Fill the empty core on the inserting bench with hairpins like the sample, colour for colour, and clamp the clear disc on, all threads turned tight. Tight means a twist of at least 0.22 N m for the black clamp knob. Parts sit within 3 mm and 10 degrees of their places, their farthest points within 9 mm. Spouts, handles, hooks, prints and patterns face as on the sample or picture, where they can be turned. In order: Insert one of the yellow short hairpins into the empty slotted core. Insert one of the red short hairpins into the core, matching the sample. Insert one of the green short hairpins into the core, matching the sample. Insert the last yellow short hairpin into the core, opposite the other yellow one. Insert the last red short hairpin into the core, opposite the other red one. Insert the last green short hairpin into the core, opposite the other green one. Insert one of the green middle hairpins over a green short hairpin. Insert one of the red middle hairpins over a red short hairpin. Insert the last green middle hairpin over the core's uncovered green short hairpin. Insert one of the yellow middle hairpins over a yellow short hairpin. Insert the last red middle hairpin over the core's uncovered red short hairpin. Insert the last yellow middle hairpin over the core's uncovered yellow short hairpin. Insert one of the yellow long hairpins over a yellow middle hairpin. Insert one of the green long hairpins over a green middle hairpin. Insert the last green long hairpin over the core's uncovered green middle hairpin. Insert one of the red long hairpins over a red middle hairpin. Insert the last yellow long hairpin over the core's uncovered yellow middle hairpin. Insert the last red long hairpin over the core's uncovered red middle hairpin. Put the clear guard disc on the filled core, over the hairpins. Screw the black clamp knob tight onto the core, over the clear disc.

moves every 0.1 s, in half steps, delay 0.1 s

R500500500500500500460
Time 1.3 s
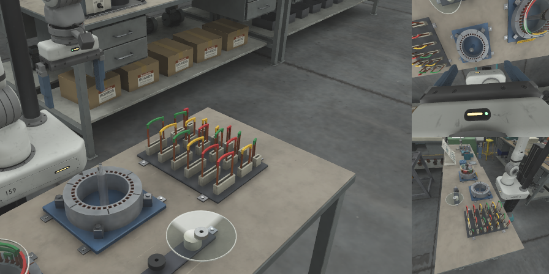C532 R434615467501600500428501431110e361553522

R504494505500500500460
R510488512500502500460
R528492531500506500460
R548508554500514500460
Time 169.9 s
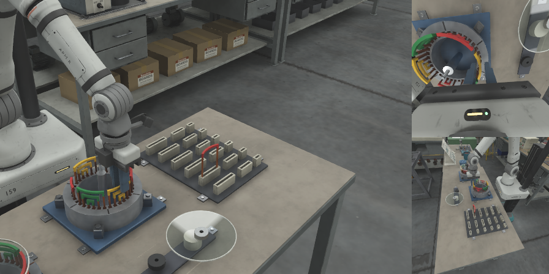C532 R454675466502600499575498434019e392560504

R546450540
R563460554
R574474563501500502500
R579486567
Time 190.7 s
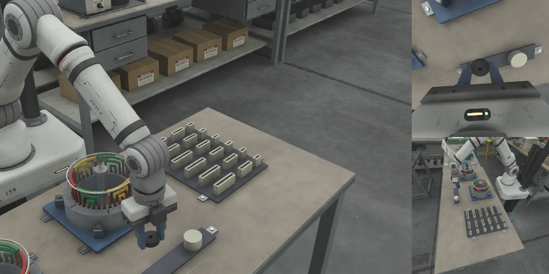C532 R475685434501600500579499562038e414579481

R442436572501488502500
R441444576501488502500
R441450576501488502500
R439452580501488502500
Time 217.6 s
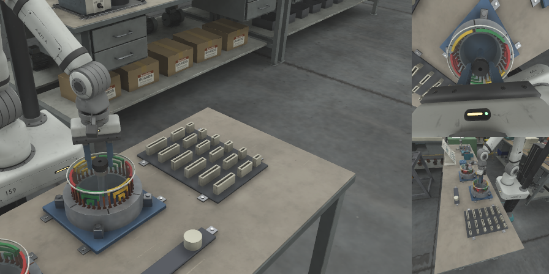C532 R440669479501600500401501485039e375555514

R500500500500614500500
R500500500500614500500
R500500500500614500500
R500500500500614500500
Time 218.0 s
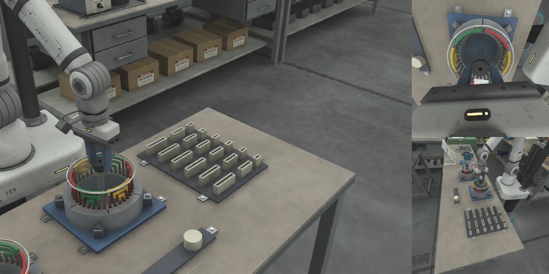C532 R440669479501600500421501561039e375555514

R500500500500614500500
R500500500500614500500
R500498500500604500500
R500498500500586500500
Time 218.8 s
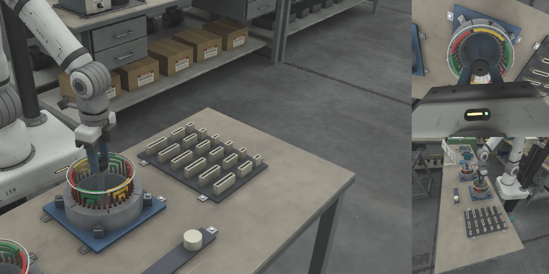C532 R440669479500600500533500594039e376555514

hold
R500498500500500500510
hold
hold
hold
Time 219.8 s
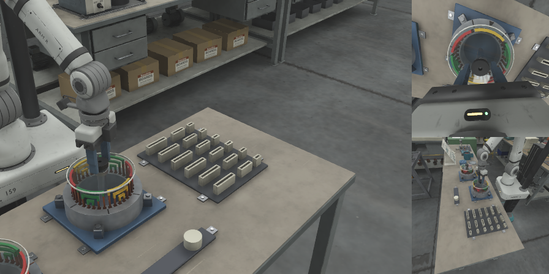C532 R440669479501600500527500596049e375555514

R500500500500406500500
R500500500500392500500
R500500500500386500500
R500500500500386500500
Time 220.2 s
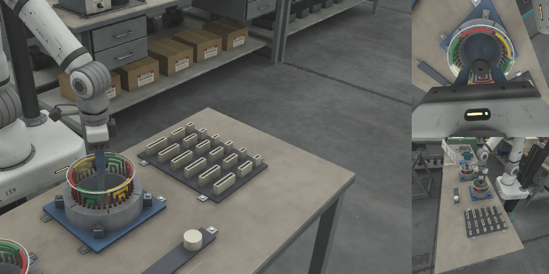C532 R440669479501600500461501592049e375555514

R500500500501386502500
R500500500501386502500
R500500500500386500500
R500500500500386500500
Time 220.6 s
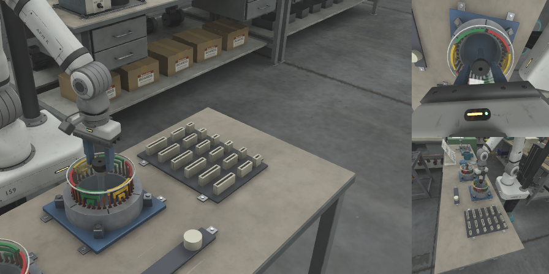C532 R440669479500600500406500535049e376555514

R500498500500386500500
R500500500500386500500
R500500500500388500500
R498500501500388500500
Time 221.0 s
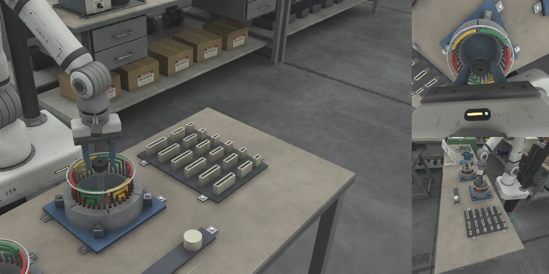C532 R440669479501600500410501457049e376555514

R500500500500386500500
R500500500500386500500
R500498500500386500500
R500498500500386500500
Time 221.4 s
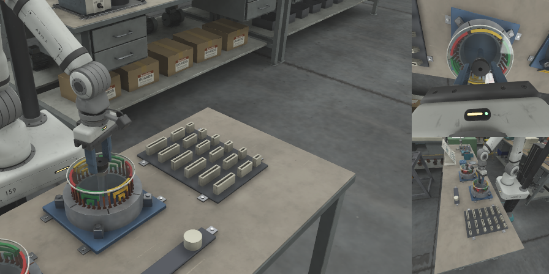C532 R440669479501600500469500405049e375555514

R500500500500386500500
R500500500500386500500
R500500500498386501500
R500500500498386501500
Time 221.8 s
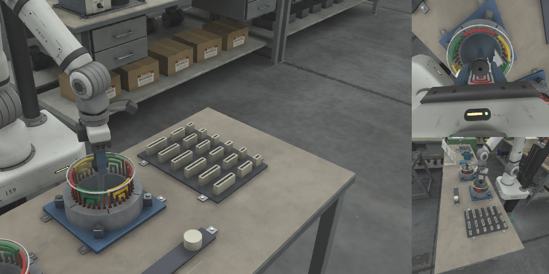C532 R440669479501600500547500412049e376555514

R500500500500386500500
R500500500500396500500
R500500500500414500500
R500500500500442500500
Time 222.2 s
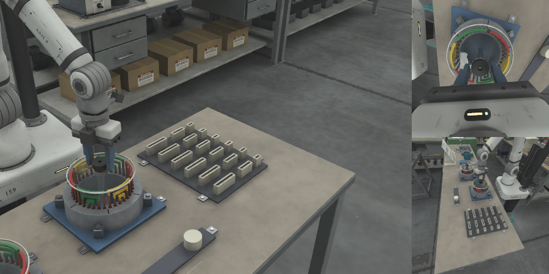C532 R440669479501600500595499469049e376555514

R500500500500472500500
hold
hold
R500498500500500500460
R500498500500500500460
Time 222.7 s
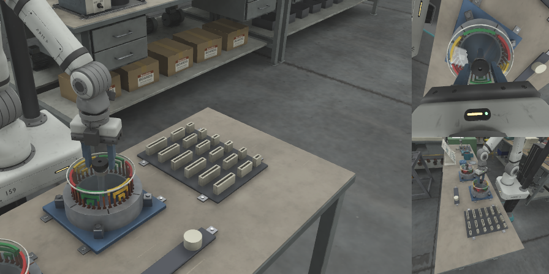C532 R440669479501600500599499487049e376555514

R500500500500500500460
R500500500500500500460
hold
hold
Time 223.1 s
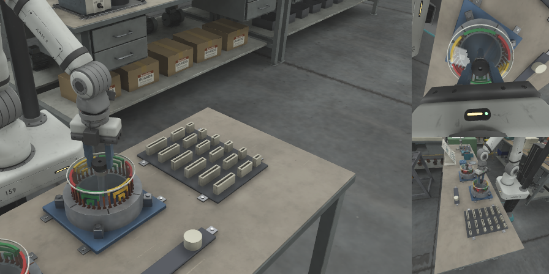C532 R440669479500600500599500488038e376555514

R500500500500514500500
R500500500500540500500
R500500500500568500500
R500500500500590500500
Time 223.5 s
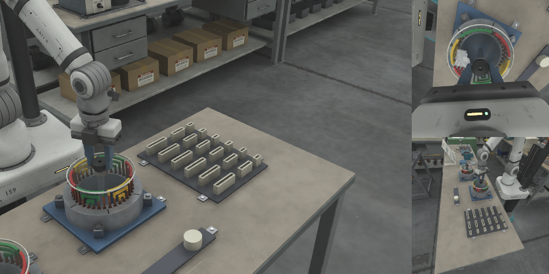C532 R440669479500600500595500470038e376555514

R500500500500604500500
R500500500500608500500
R500500500500610500500
R500500500500610500500
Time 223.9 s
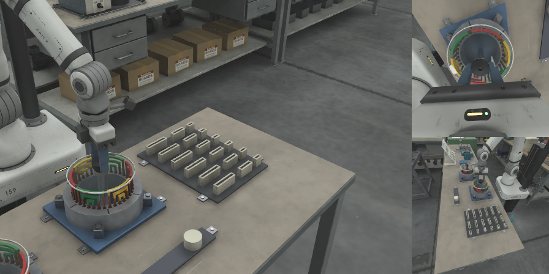C532 R440669479500600500551500414038e376555514

R500500500500610500500
R500500500500608500500
R500500500500608500500
R500500500500610500500
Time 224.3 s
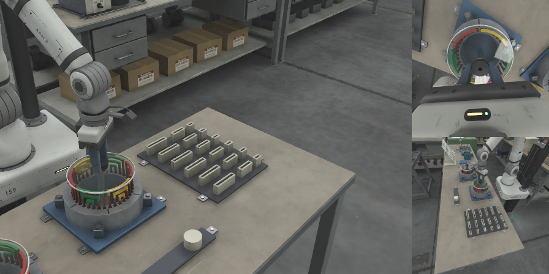C532 R440669479500600500486500401038e376555514

R500500500500610500500
R500500500500610500500
R500500500500608500500
R500500500500608500500
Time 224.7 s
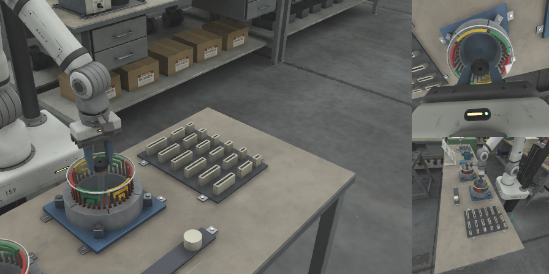C532 R440669479501600500415501447038e376555514

R500500500500610500500
R500500500500610500500
R500498500500610500500
R500498500500610500500
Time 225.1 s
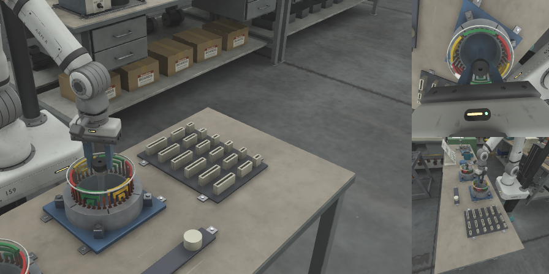C532 R440669479501600500402501522038e376555514

R500498500500608500500
R501498502500608500500
R501498502500600500500
R501498502500584500500
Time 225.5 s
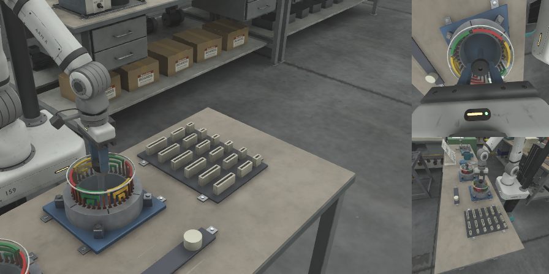C532 R440669479501600500445501584038e375555514

R501498502500568500500
R500498500500556500500
R500498500500550500500
R500498500500546500500
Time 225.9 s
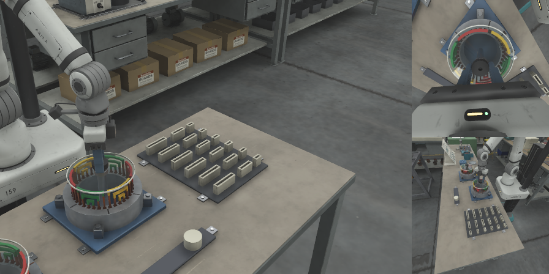C532 R440669479501600500488500599038e375555514

R500498500500534500500
R500498500500518500500
hold
R500498500
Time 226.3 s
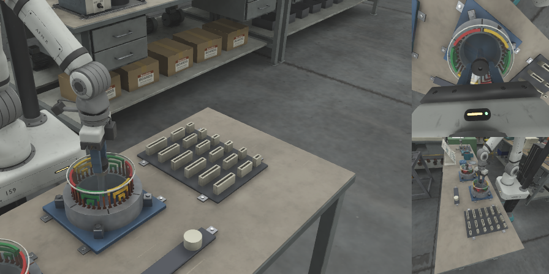C532 R440669479501600500505500600038e375555514

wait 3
R500498500500504500500
R500496500
hold
hold
R500496500500522500500
R500496500500538500500
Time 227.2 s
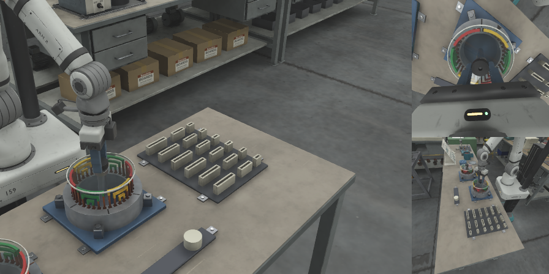C532 R440669479501600500507500600038e375555514

R500496500500534500500
hold
hold
hold
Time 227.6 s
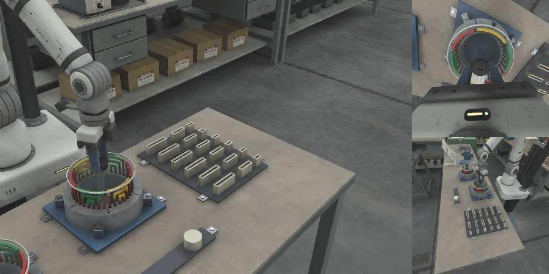C532 R440669479500600500523500597038e376555514

hold
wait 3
R500496500500502500517
hold
hold
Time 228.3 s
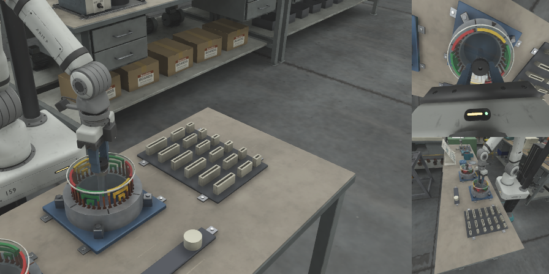C532 R440669479501600500524500597044e376555514

hold
hold
hold
R498492501
R498478501
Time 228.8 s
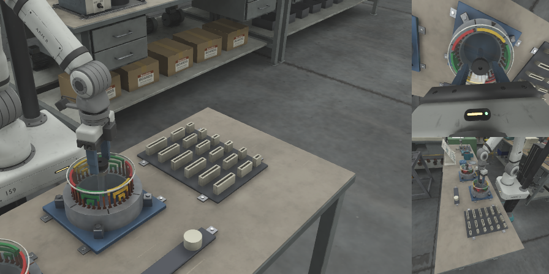C532 R440669479500600500524500597055e375555514

R500454500
R500428500
R500408500
R500400500
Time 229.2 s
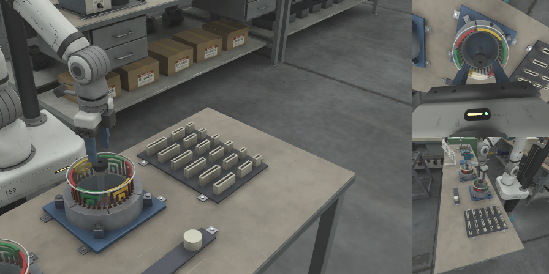C532 R440658479501600500524500597055e371554517

R500414500
R500440500
R500468500
hold
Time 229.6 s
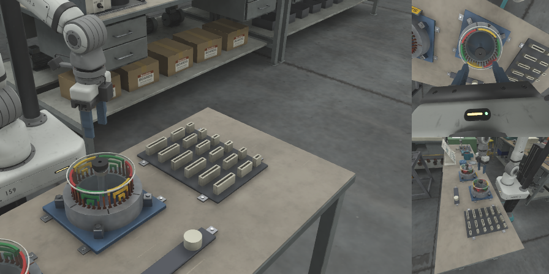C532 R440642479501600500524500597055e364553521

R500498500
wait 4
R502502499
hold
R500502500
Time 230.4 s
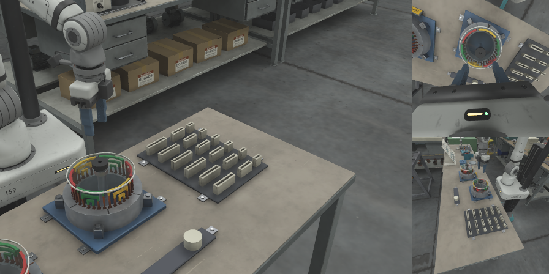C532 R440642479500600500524500597055e363553521

hold
hold
hold
hold
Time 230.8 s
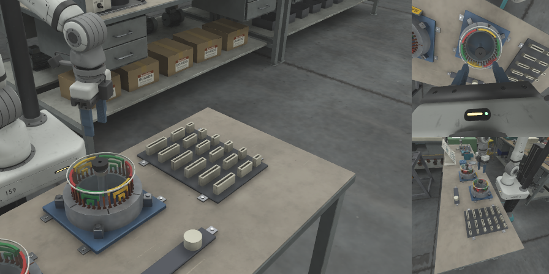C532 R440642479501600500524500597055e363553521

hold
hold
hold
hold
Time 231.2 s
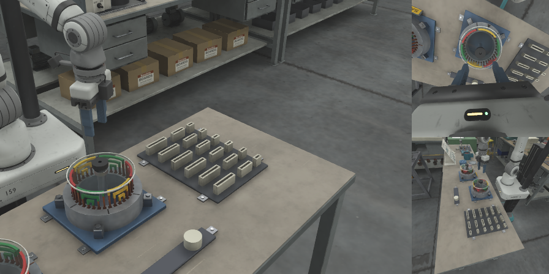C532 R440642479501600500524500597055e363553521

hold
hold
hold
hold
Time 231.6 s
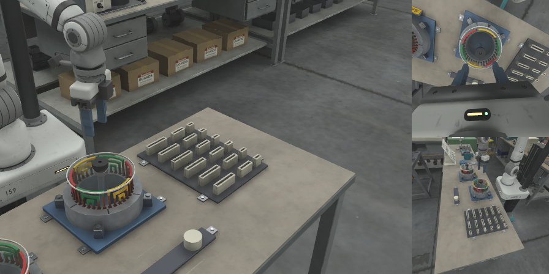C532 R440642479501600500524500597055e363553521

done
